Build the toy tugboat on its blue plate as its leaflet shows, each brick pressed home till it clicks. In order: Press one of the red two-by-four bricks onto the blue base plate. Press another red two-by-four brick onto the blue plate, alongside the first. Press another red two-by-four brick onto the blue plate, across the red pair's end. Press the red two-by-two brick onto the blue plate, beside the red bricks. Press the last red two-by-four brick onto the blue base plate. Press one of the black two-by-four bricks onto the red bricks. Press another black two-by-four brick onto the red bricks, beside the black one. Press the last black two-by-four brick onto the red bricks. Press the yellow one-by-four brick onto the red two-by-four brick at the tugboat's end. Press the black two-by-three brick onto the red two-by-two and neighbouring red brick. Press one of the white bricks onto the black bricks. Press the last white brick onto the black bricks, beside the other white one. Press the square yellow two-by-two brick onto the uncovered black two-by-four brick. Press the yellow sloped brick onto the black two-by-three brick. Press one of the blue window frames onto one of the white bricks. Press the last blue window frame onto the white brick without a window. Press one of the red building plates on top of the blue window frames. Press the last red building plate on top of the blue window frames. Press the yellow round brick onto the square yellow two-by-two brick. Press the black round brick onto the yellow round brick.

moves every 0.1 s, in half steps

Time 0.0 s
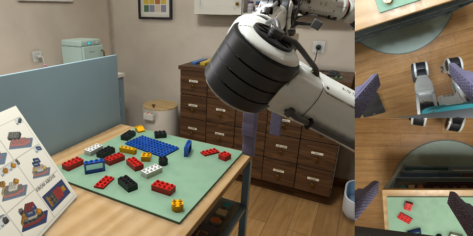C519 R578563480500600500437500422128e648507504 L551572412500600500562500578128e525518343

hold
R500494500 L500494500
R500480500e500482500 L500480500e500482500
R500464500e500464500 L500464500e500464500
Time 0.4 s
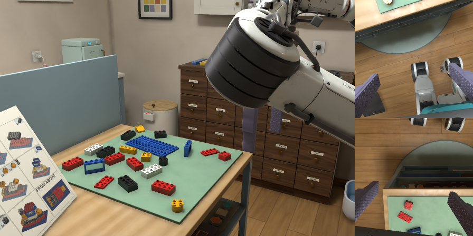C519 R578560480500600500437500422128e648506504 L551569412500600500562500578128e525516343

R500452500e500454500 L500454500e500454500
R500450500e499454498 L500450500e501454502
R500454500e499456498 L500452500e500456500
R500462500e500460500 L500462500e500460500
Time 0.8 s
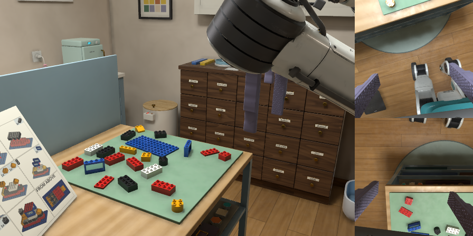C519 R578549480500600500437500422128e648496504 L551558412500600500563500578128e525506343

R500474500e500466503 L500476500e499466498
hold
hold
hold
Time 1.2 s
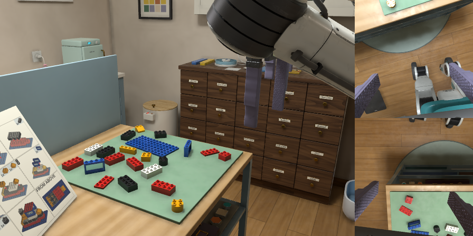C519 R578547480500600500437500422128e648492504 L551557412500600500562500578128e525502343

hold
hold
B502500502
B508500511
B519500526
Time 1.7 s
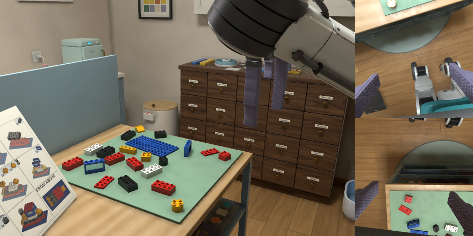C519 R577547480500600500438500421128e646492505 L550556412500600500562500579128e524502342

R496502501 B530501541
L494502499 B539502553
R494502499 B545503562
B550503568
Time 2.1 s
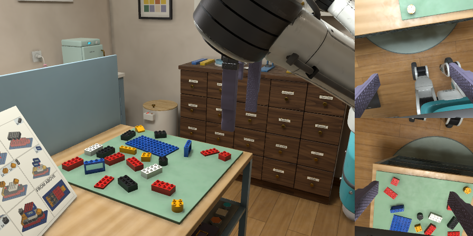C519 R550547478500600500451500413128e615492513 L534556406500600500549500587128e520502333

B552503571
B551503570
B548503566
B542503558
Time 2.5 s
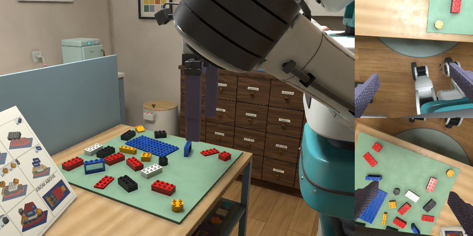C519 R514547469500600500470500404128e570492517 L514557396500600500529500596128e515502321

B535502548
B525501535
B514500520
R505498503 L504498501
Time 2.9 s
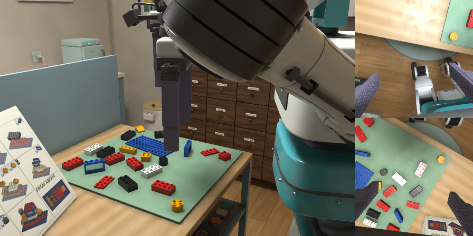C519 R496547460501600500481500402128e547492515 L504557388500600500518500598128e514502314

L505498503
hold
L498500500
hold
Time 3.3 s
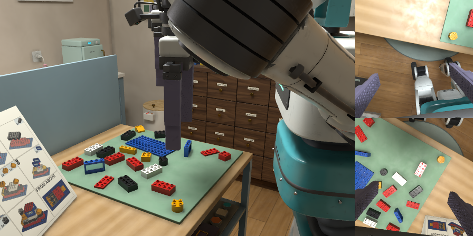C519 R497547461500600500481500402128e548492515 L505556388500600500519500598128e514502315

hold
hold
E494500
E473500
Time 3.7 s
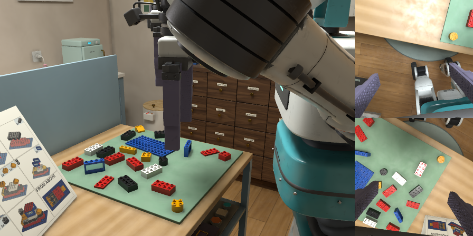C519 R497547461500600500481500402128e547492515 L505556388500600500519500598128e514502315

E443501
E414501
E400502
E408502
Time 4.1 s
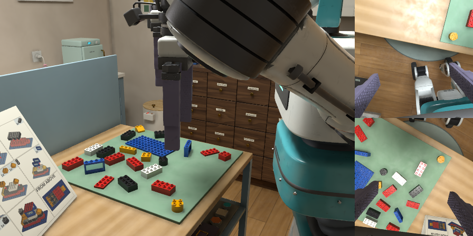C519 R497547461500600500481500402128e547492515 L505556388500600500519500598128e514502315

E435501
hold
hold
hold
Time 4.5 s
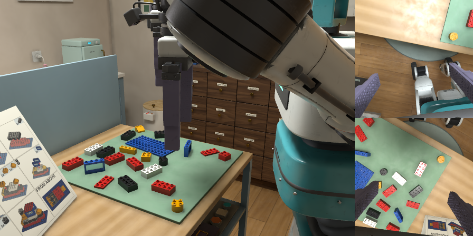C519 R497547461500600500481500402128e547492515 L505556388500600500519500598128e514502315

hold
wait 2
R499524498500506500460
R498552494500514500460
R495580491500516500460
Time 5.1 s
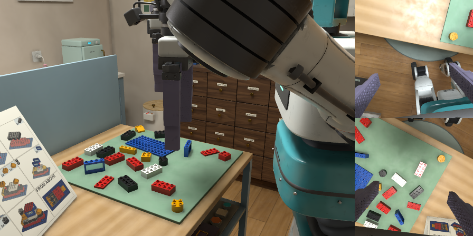C519 R497553460500600500476500403116e546493516 L505556388500600500519500598128e514502315

R494596490500514500460e484526506
R495606488500512500460e480530504
R495608488500510500470e477532501
R495608488498510501500
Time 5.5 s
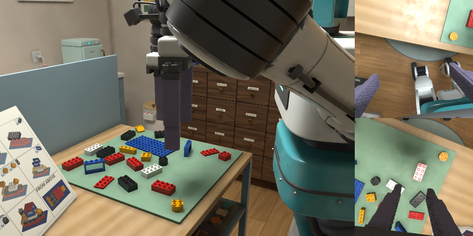C519 R496575458500600500467501405045e542500516 L505556388500600500519500598128e514502315

R495606488498510501500
R495606488500510500500
R495606488500510500500e470540486
R495600488498512501500e473540487
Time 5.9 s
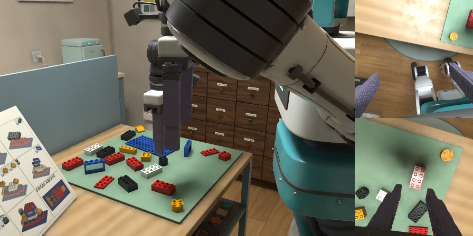C519 R495599455501600500460501408045e535509514 L505556388500600500519500598128e514502315

R497592490498512501500e474538485
R496572493500512500500
R496550495500512500500
R499524498500508503500
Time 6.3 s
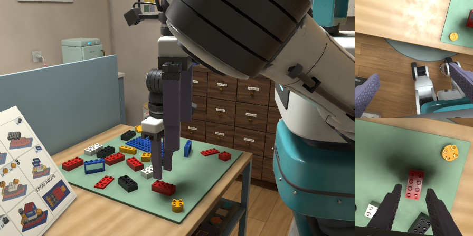C519 R494615454501600500452500412045e530516511 L505556388500600500519500598128e514502315

R500506500
R500498500500500500500
hold
R500500500
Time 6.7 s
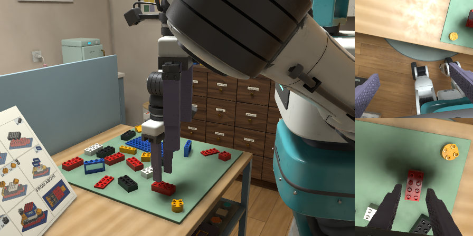C519 R494616453500600500451500413045e530517511 L505556388500600500519500598128e514502315

R500504500
R500520500
R502536499500502500500
R502546499
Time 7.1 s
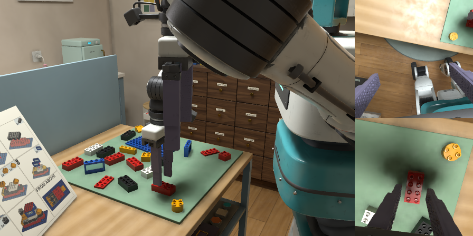C519 R494620453500600500450500413045e529519511 L505556388500600500519500598128e514502315

R500546500
R500532500
R500514500
hold
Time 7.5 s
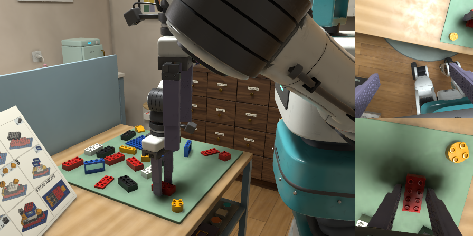C519 R494627453500600500450500413045e528523510 L505556388500600500519500598128e514502315

R500502500
R500500500500500500460
R500500500500500500460
R500500500500500500460
R500500500
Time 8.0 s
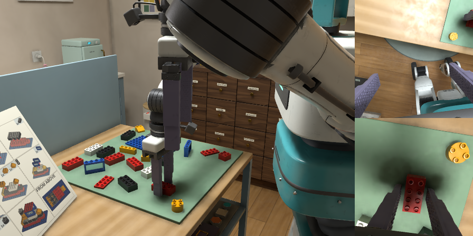C519 R494627453500600500450500413042e528523510 L505556388500600500519500598128e514502315

R500500500500500500460
R500500500500500500490
R501496502500500500490
R498478510500502500490
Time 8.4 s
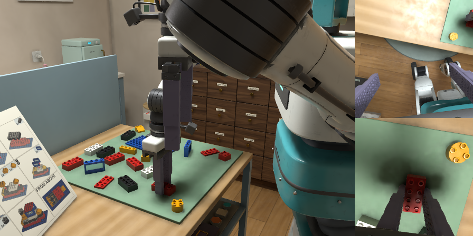C519 R494627453500600500450500413031e528523510 L505556388500600500519500598128e514502315

R495462522500504500500
R492460555500506500500
R485466584500506500500e542480551
R484478598500506500500e544486552
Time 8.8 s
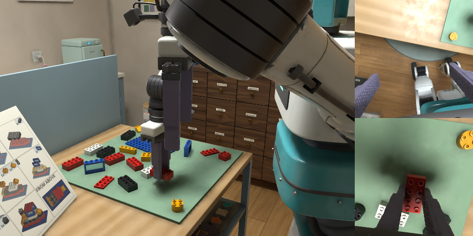C519 R492619465500600500447500415031e534519518 L505556388500600500519500598128e514502315

R482486602500506500500
R482492605
R482498605502504499500
R482504605503506500500
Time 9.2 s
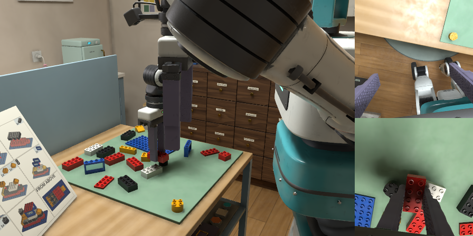C519 R489617487500600499444499417031e544520529 L505556388500600500519500598128e514502315

R482506602
R484506604501504502500
R482508602500506500500
R483514597502506499500
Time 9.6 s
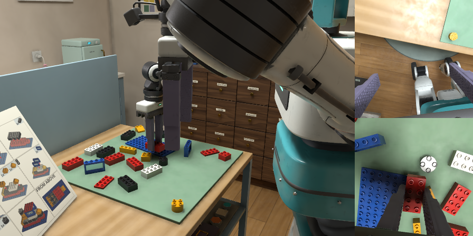C519 R485618510500600499440499420031e550524535 L505556388500600500519500598128e514502315

R485516587503506500500
R488516566501506502500
R491516545501506502500
R495510522
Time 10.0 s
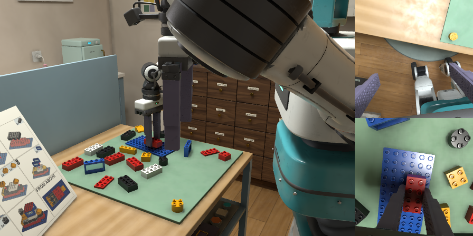C519 R482622525500600500437500422031e552528536 L505556388500600500519500598128e514502315

hold
hold
hold
R497506500
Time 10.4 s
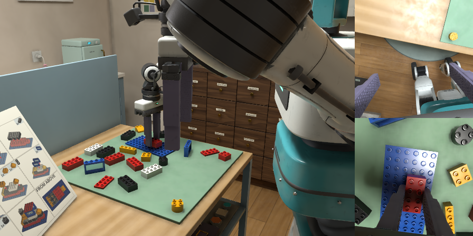C519 R482622526500600500437500423031e552528536 L505556388500600500519500598128e514502315

R494512500
R494512500
R497512500
R500514500
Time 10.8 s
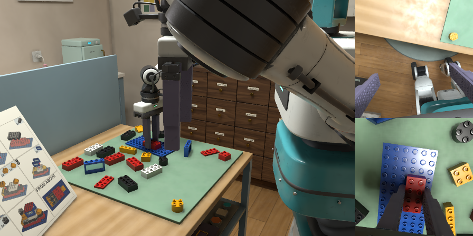C519 R481625526500600500437500422031e550529536 L505556388500600500519500598128e514502315

R502516499
R502524499
R502528499
R502530499
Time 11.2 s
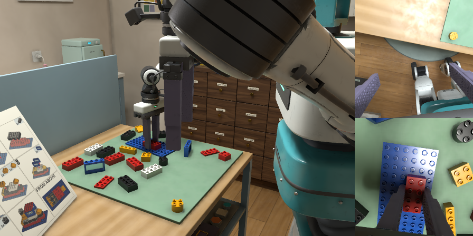C519 R481625526500600500437500423031e550530536 L505556388500600500519500598128e514502315

hold
hold
R502532499
R502536499
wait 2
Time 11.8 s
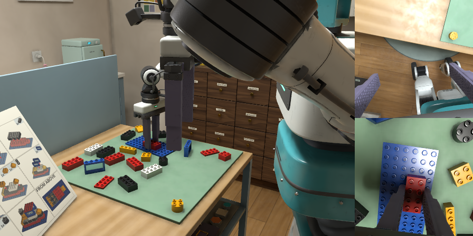C519 R481625526500600500437500423031e550530535 L506556388500600500519500598128e514502315

hold
R502540499
R502542499
hold
R502544499
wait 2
R502546499
R502550499
hold
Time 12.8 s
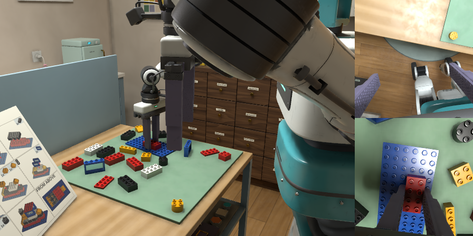C519 R481625526500600500437500423031e550530535 L506556388499600501519500598128e514502315

hold
hold
R502526499
R502508499499500498511
R502502499
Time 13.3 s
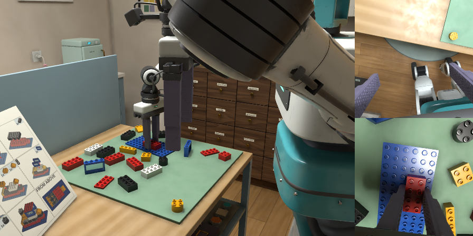C519 R481625526500600500437500422031e550530536 L505557388500600500518500598128e514502315

hold
hold
R500500500
R500492500
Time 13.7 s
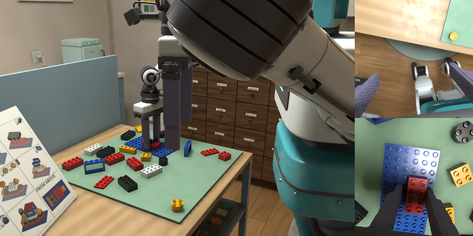C519 R481625525500600500437500422042e550530536 L505556388500600500519500598128e514502315

R500480500
R500472500
R500474500
R500486500
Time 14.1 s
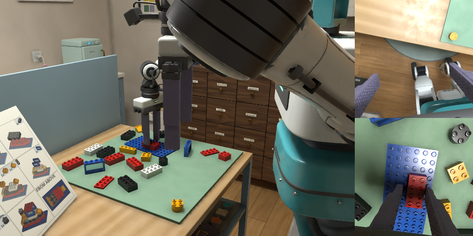C519 R481620525500600500437500422042e551528536 L505556388500600500519500598128e514502315

hold
hold
R500500500500500500471
hold
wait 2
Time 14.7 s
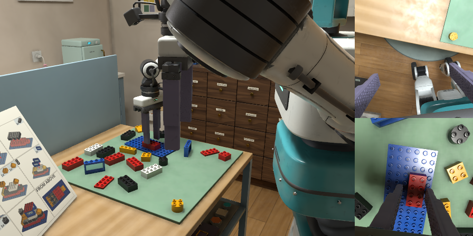C519 R481619525500600500437500422038e552527536 L505556388500600500519500598128e514502315

hold
hold
hold
R498508501
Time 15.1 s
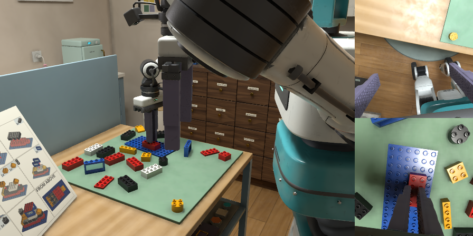C519 R481619525500600500437500423013e552527536 L505556388500600500519500598128e514502315

R500516500
R500522500
R500530500
R500538500
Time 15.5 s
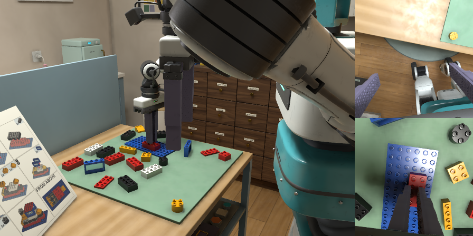C519 R481620525500600500437500423012e551528536 L505556388500600500519500598128e514502315

R500540500
hold
hold
hold
R500520500
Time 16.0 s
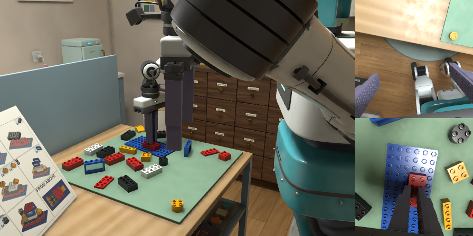C519 R481620525499600500437499423012e551528536 L506556388500600500519500598128e514502315

R497500497
R477484480500502500500
R453470461501506502500
R440470449
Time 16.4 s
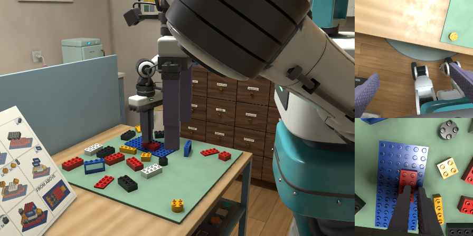C519 R476617521500600500435500424013e547527533 L505556388500600500518500598128e514502315

R432480442500504500540
R429492442500504500540
R429494442500504500540
R435496445500504500540
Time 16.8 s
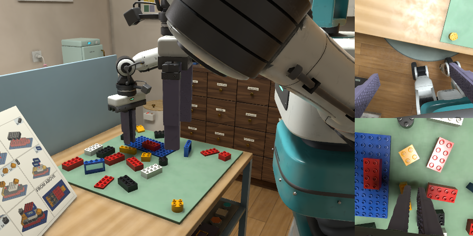C519 R461614509501600500433500426019e533529520 L505556388500600500519500598128e514502315

R441500450498504501540
R456506464501504502537
R470508478501504502500
R485506489
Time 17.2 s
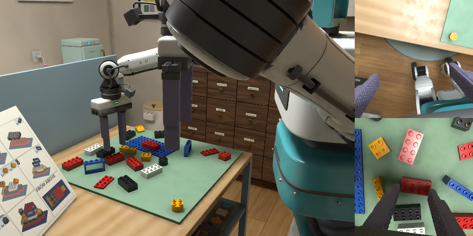C519 R451614501501600500431500428053e525533506 L505556388500600500519500598128e514502315

hold
hold
hold
hold
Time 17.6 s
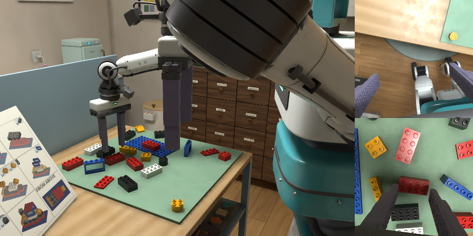C519 R451615500500600500430500428067e524534506 L505556388500600500519500598128e514502315

hold
hold
R498520501
R498538501
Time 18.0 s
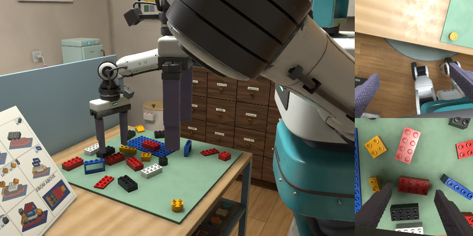C519 R451616500500600500430500428077e524534506 L505556388500600500519500598128e514502315

R500546500
R500544500
R500530500
R501516502
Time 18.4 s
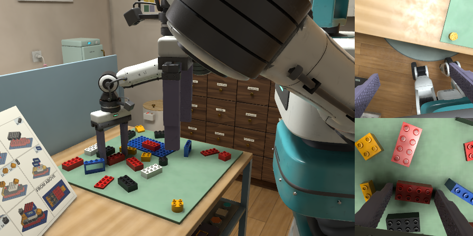C519 R451625500500600500430500428077e524540504 L505556388500600500519500598128e514502315

hold
R500502500500502500500
hold
R500500500500500500460
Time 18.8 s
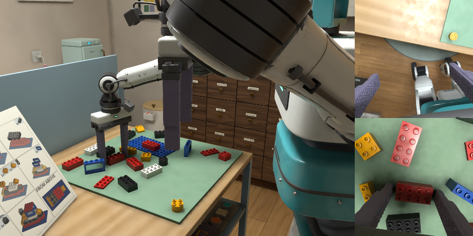C519 R451626500500600500430500429077e524540504 L505556388500600500519500598128e514502315

R500500500500500500460
R500500500500500500460
hold
R500500500500500500460
R500500500500500500490
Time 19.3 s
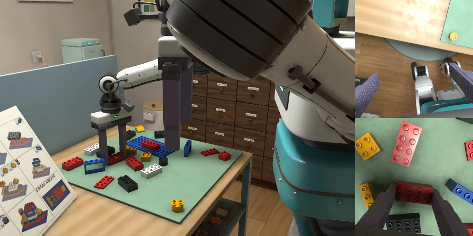C519 R451626500500600500430500429062e524540504 L505556388500600500519500598128e514502315

R500492500500502500490
R500474500500504500490
R503468503500514500500
R507474505500526500500e506474513 Le498500501
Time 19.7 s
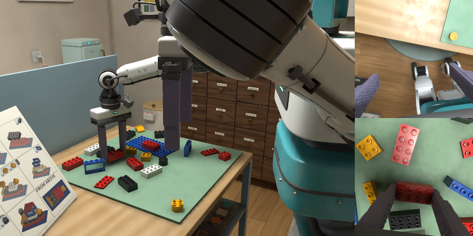C519 R451621501500600500426500432062e524537505 L505556388500600500519500598128e514502315

R512484508500532500500
R513486512500534500500
R520490517499536498500
R524490519499536498500
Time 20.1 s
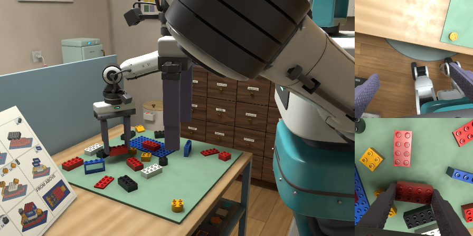C519 R454618503500600500412500453062e527533510 L505556388500600500519500598128e514502315

R527490522500536500500
R529490525500536500500
R533492527500536500500
R532492528500534500500
